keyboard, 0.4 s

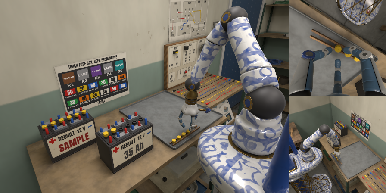R 220 607 831, 0 100 0, -77 0 -64, 35, tips 0 -25 146, 22 13 146, -22 13 146. Base. Camera 666, -2 45 90, 100 4 0

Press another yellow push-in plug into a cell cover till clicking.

> d1 f20 s2
